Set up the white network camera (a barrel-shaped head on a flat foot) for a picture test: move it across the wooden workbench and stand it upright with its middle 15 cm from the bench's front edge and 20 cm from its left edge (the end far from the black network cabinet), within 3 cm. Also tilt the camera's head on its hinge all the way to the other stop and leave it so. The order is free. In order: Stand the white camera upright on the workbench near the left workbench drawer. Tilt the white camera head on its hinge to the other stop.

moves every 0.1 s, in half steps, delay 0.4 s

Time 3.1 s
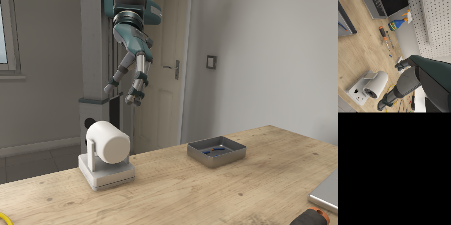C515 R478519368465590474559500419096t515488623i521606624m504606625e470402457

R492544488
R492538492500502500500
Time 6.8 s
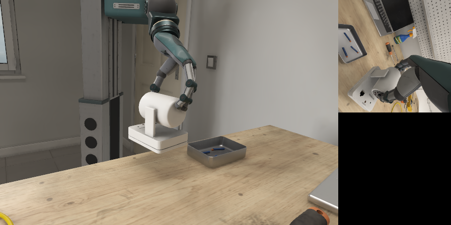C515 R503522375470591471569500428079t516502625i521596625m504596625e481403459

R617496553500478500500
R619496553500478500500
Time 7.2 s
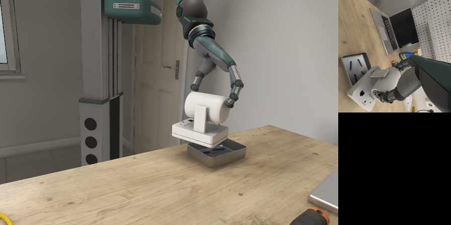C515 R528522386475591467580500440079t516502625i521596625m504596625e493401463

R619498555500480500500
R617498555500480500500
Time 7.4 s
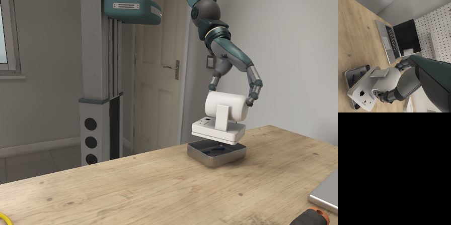C515 R537522390477591465583500445079t516502625i521596625m504596625e499401466

R609504553500482500500
R596514546500484500500
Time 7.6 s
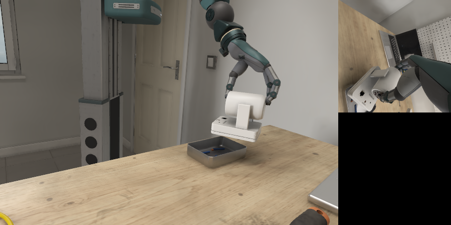C515 R550522395480591464588500452079t516502625i521596625m504596625e505402470

R570534534500488500500
R544550522500492498500t499545492i500468498
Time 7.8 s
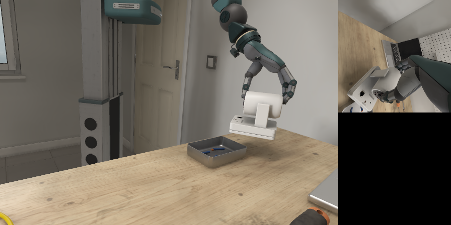C515 R565522402483591462592500461079t516502625i521596625m504596625e511403473

R522554513
R507544506
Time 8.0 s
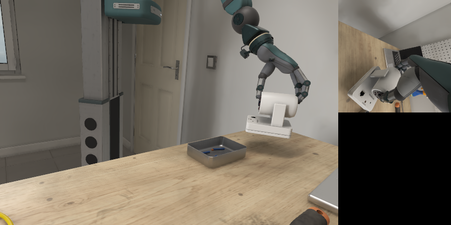C515 R577524408486591462594501467079t516502625i521596625m504596625e516406476

R502528502
R500514500
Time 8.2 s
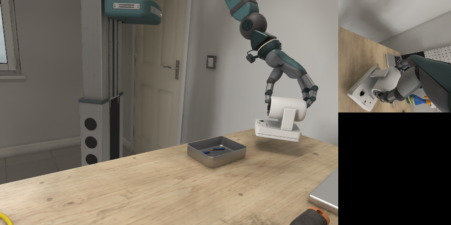C515 R582526410487591461595501470079t516502625i521596625m504596625e519411479

R500504500t503546493i499469499
hold
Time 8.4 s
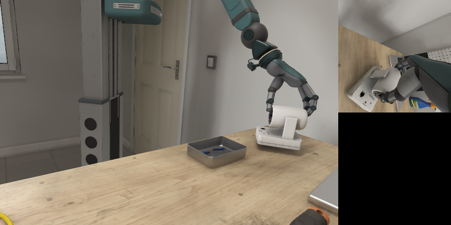C515 R585534411488591461596500471080t514501624i522595625m504596625e521418479

hold
hold
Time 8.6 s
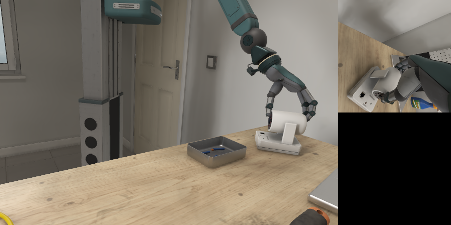C515 R585537412488591461596500471080t513501624i522595625m504596625e521422479

R500502500500494508500
R502504500503490515500t504546493
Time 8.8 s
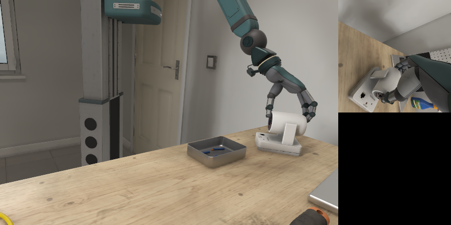C515 R585537412488591461596500471080t513501624i522595625m504596625e521423479

R503504503507482526500
R505504505506472536500
R506506510505458542500
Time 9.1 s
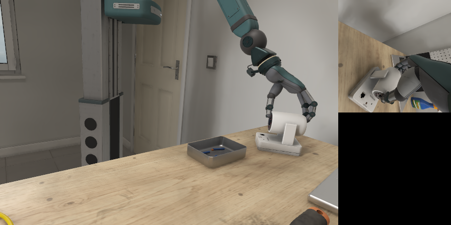C515 R585537411488591461596500472080t513501624i522595625m504596625e521422479

R505506513503448544500
R502508517499440541500
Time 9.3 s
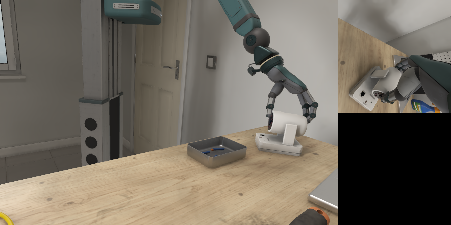C515 R586537411484591461597507476080t513501624i521595625m504596625e521424479

R498508518496436538500
R494508519493434531500
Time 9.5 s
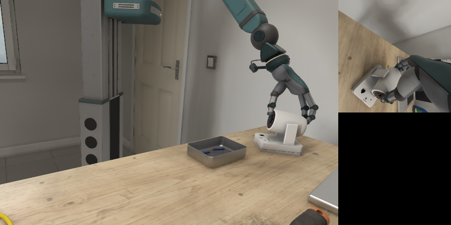C515 R586537412476589461597521488080t515501624i521595625m504596625e521426480

R489508520490432526500
R487508520487430524500
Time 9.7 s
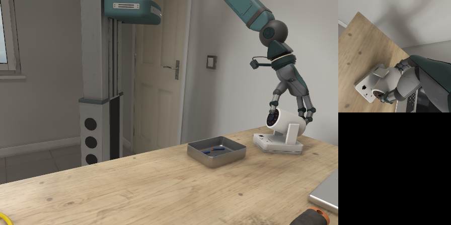C515 R586537413471585456593536507080t515501624i521595625m504596625e522431481

R484508517487432522500
R480510514485432519500
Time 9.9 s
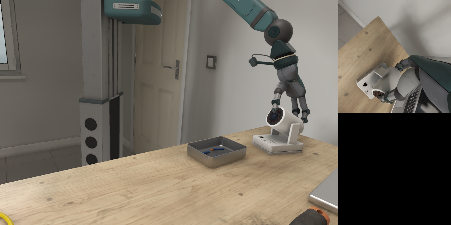C515 R586537414472580447584547527080t515501624i521595625m504596625e522435482

R479510512482434516500
R475510509480434514500
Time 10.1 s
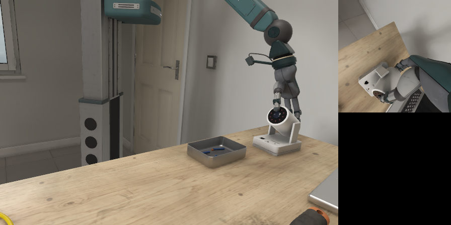C515 R585538415479575437570556544080t515501624i521595625m504596625e523433483

R474510507477436513500
R474510505475440511500
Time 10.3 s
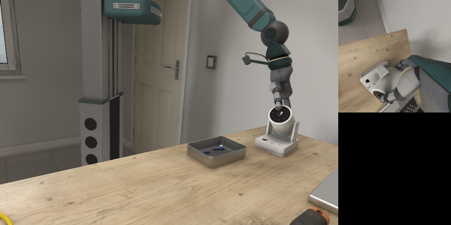C515 R584538416488572431558561553080t515501624i521595625m504596625e524430483

R475512503474444508500
R477512501474452507500
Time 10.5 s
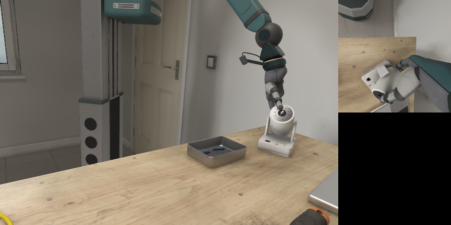C515 R583538418505565424536570562080t515501624i521595625m504595625e524425483

R482512500475462503500
R484510500479472502500
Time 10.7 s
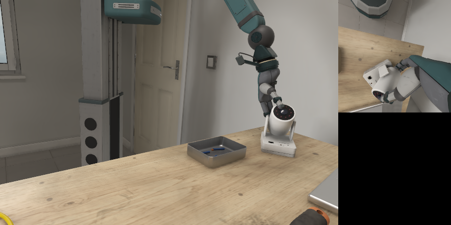C515 R581538418520559422519576562080t515501624i521595625m504595625e524421482

R488508499485480501500
R494506499498496502500
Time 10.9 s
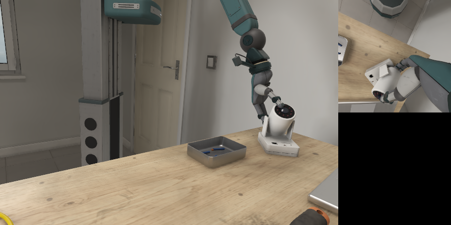C515 R580539418535551421506582556080t515501624i521595625m504595625e523419482

R498504498510510502500
R499504496510512502500
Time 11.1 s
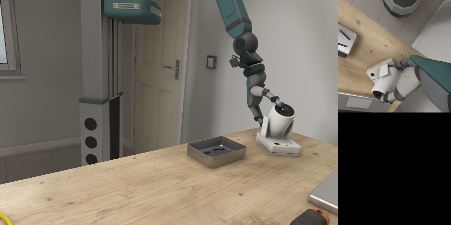C515 R579539418544544422499587549080t515500624i521595625m504595625e523418481

hold
hold
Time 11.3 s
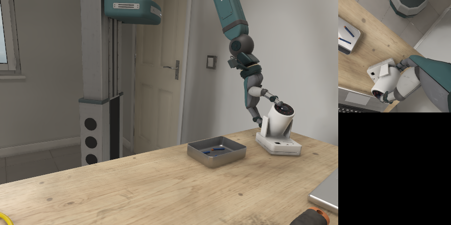C515 R578539419548541423496589545080t517500624i521595625m503595625e523417481

R498504500500500500500t501536497i499477500m501488499
R498500500t500512501i500492501m500496500
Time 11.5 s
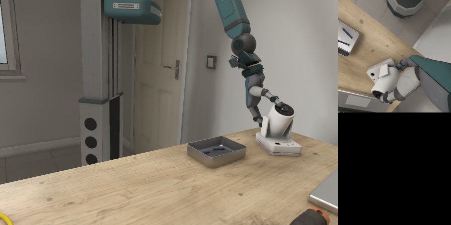C515 R579539419545544422498587548080t516500624i521594626m504595625e523417481

Rt500499500i500501500m500501500
R496498501t500497500i500503500m500503500
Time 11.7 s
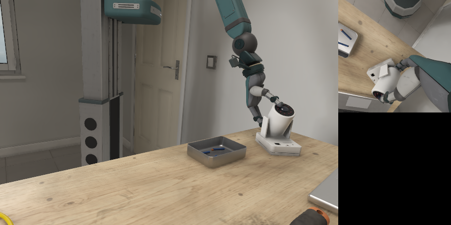C515 R578539418543546422499587550080t515500624i521594626m504595625e523417481

R491492512t500496500i500505500m500505500
R485484523500498500500t500488498i500507500m500511500
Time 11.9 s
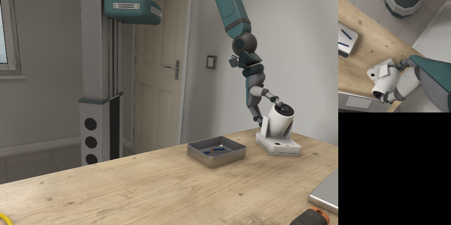C515 R578539418543545422499587550080t515500624i521594625m504595625e523417481

R480470533t500490498i500508498m500509500
R479454538500498500500t500494499i500505499
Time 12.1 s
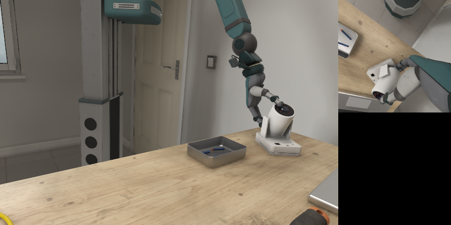C515 R578539419543546422499587550083t515498624i521596625m504596625e523417481

R480432536500498500500m500501500
R483416529500498500500
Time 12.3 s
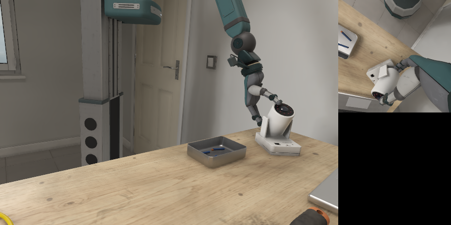C515 R578539419543546422499587550087t515496624i521598625m504598625e523416481

R484410525
R487418522
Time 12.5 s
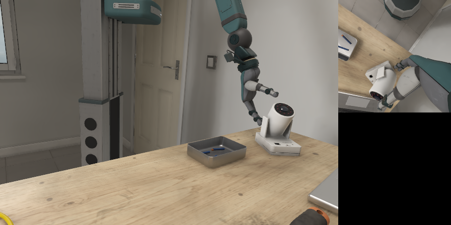C515 R575534424544546423498587550096t515488623i521604625m504606625e523411482

R490432518500498500500
R493448513
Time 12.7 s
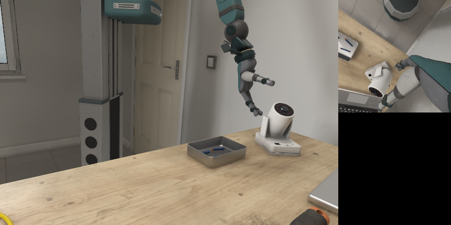C515 R573529427545545423498587550096t515487623i521606624m504607625e522402484

R494472507
R498490502
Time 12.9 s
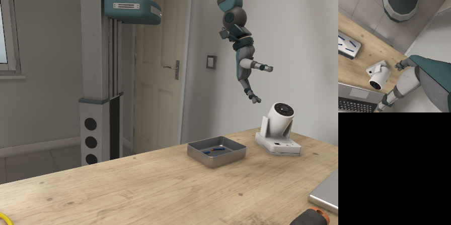C515 R571517431545545423498587550096t515487623i521606624m504607625e521392486

hold
hold
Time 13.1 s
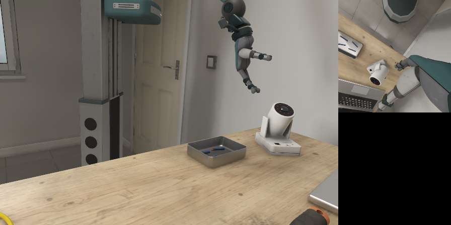C515 R571512432546545423497587550096t515487623i521606624m504607625e519385488

hold
hold
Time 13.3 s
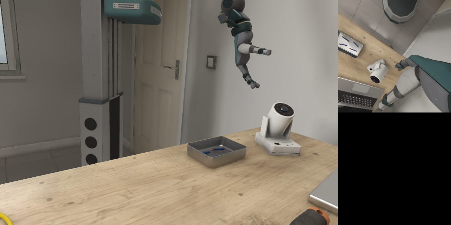C515 R570508433546545424497587550096t515487623i521606624m504607625e518382489

hold
hold
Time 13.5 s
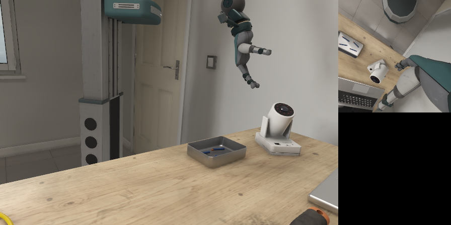C515 R570508433546545424497587550096t515487623i521606624m504607625e517382489

hold
hold
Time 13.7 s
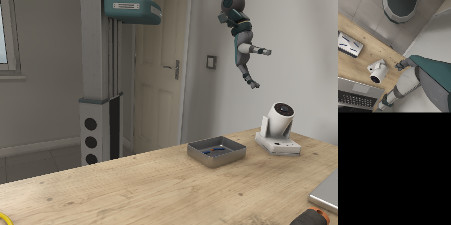C515 R570508433546545424497587550096t515487623i521606624m504607625e517382489

hold
hold
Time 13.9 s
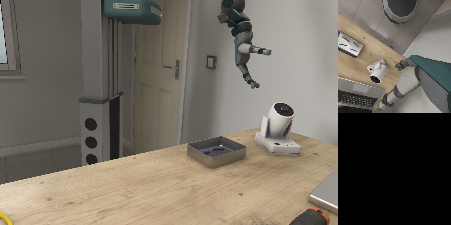C515 R570508433546545424497587550096t515487623i521606624m504607625e517382489

hold
hold
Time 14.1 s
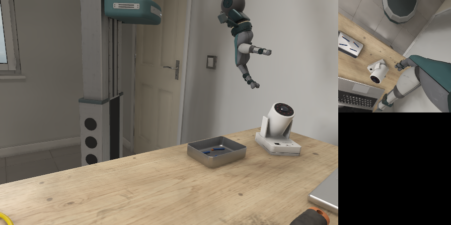C515 R570508433546545424497587550096t515487623i521606624m504607625e517382489

done
